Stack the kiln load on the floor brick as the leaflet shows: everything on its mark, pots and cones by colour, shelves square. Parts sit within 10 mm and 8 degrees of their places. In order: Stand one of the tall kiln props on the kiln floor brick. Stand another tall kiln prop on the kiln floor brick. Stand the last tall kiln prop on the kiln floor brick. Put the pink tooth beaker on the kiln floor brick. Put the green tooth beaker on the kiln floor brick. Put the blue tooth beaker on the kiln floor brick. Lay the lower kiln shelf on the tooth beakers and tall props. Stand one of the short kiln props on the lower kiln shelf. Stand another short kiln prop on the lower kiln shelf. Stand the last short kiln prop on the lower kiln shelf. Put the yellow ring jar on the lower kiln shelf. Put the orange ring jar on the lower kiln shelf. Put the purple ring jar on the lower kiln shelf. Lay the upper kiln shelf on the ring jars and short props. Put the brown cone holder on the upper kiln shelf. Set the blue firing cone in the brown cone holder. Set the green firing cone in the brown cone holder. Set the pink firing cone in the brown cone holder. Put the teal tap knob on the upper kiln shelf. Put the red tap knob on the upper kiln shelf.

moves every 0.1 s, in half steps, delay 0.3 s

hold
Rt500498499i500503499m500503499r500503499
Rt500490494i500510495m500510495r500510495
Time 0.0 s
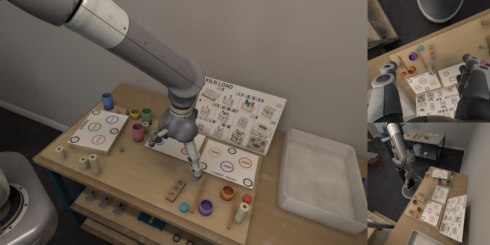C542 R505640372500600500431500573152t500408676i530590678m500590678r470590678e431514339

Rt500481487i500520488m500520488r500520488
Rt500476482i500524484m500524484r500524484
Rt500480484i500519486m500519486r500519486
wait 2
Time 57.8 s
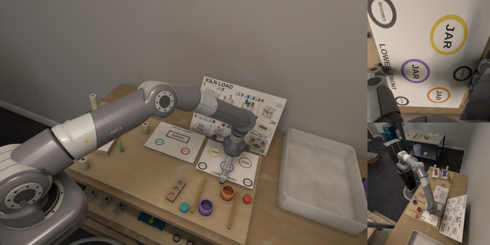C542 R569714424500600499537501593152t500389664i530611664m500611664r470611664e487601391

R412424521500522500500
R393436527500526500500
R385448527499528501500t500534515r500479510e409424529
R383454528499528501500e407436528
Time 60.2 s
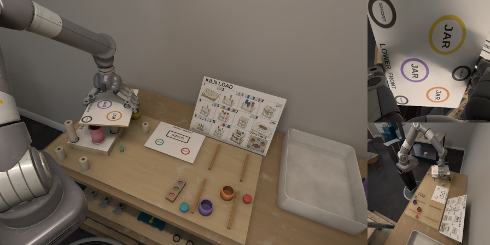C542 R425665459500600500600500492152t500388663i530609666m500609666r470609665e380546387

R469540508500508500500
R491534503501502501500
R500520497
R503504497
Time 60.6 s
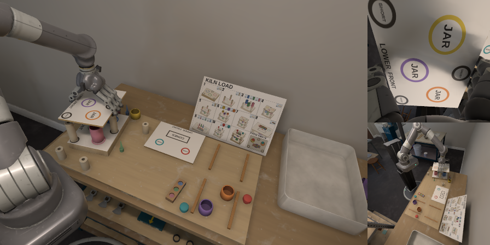C542 R411671463501600499598499480152t500388663i530608666m500609666r470608665e372550387

hold
hold
hold
Rt500531514r500481510
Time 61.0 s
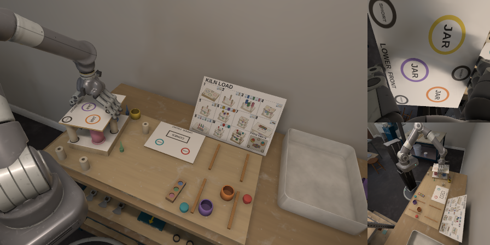C542 R410676463500600500598500480152t500388663i530608666m500609666r470608665e371553390

hold
hold
R501492499
hold
hold
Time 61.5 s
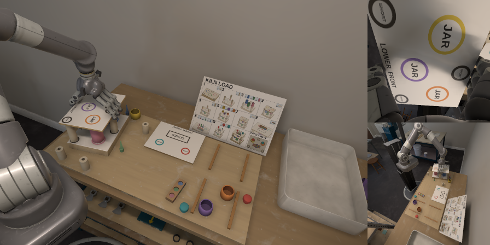C542 R410676463500600500598500480152t500388663i530608666m500608666r470608666e371553390

hold
R503500497501502504500
R504506496500502508500
R506508497
R501508499t500533515i500484507m500483507r500482508
R497516497t500538514m500490504r500489504
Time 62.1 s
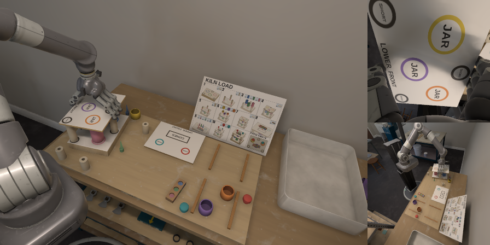C542 R410676463499600500598501479152t500388663i530607667m500607667r470607667e371553390

Rt500537513i500490504m500490504r500489504
Rt500537513i500490504
Rt500535512i500489505m500489505r500489505
R496518498t500542514i500480510m500480510r500479510
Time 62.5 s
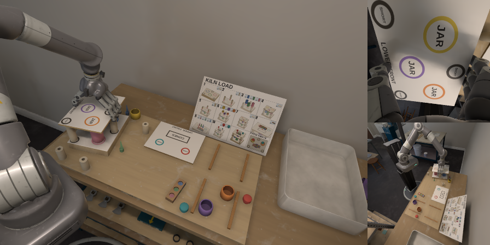C542 R411676463492600502597508479152t500398669i530597671m500598671r470598672e376551391

R496512498496498490500t500535512i500483509m500484509r500483509
R497506497497500491500t500528510i500487507m500487507r500487507
R497506497497500494500t500517506i500494503m500494503r500493503
R497504497497500494500t500507503i500499501m500499501r500498501
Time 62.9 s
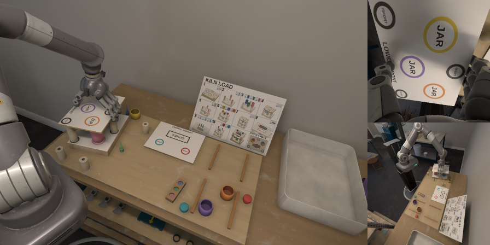C542 R412675463491600502597510479152t500404673i530597672m500597672r470597672e377551391

R497504497t500499500i500503499m500503499r500502499
Rt500495498i500504498m500504498r500503498
Rt500500499i500496502m500496502r500496502
Ri500496502m500496502r500495503
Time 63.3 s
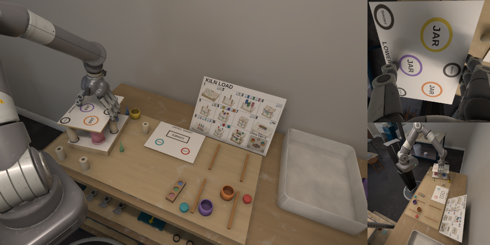C542 R412674463488599503597512479152t500413678i530592677m500593676r470593676e379549390

R493508498499500496500t500501500r500496503
R493502498t500493497i500504498m500504498r500504499
R494494497t500479488i500517491m500516491r500516491
R496494498t500471481i500524485m500524485r500519489
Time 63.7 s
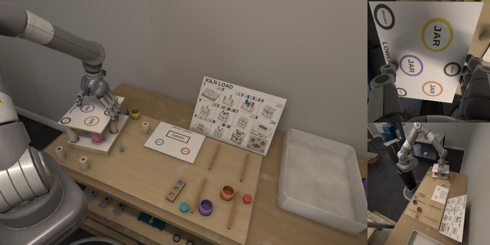C542 R412674463490599503597510479152t500411676i530593676m500594676r470594676e378549390

Rt500476482i500521486m500520486r500520486
Rt500485488i500512491
hold
hold
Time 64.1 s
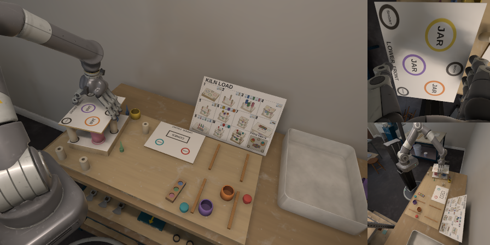C542 R411673462491600503597509479152t500391665i530611666m500611666r470609668e377549389

hold
hold
R500502500
hold
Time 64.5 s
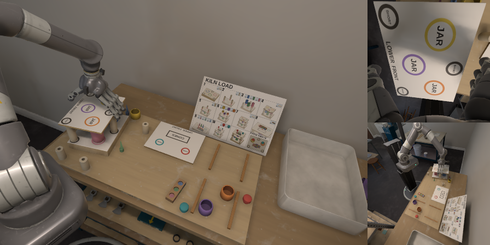C542 R412673462491600502597509479152t500380656i530619660m500617661r470619660e377549389

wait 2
R493502501497500491500
R484506504496498484500
R482516504496498484500
R489524503497500489500
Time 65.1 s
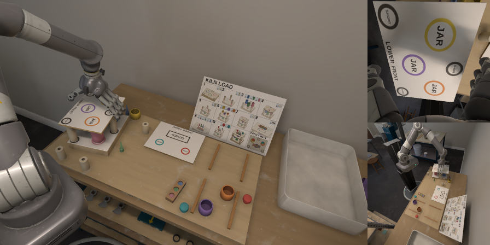C542 R411673462491600502597509479152t500380656i530619660m500617661r470619660e377549389

R497528500
R499526499
R501516499e493512504
Re492508500
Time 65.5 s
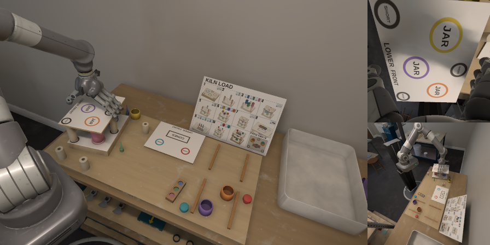C542 R409676463502600499598498479152t500380656i530619660m500617661r470619660e369554390

hold
hold
Rt500505504i500495502m500495502r500495502
Rt500513511i500487508m500487509r500487508
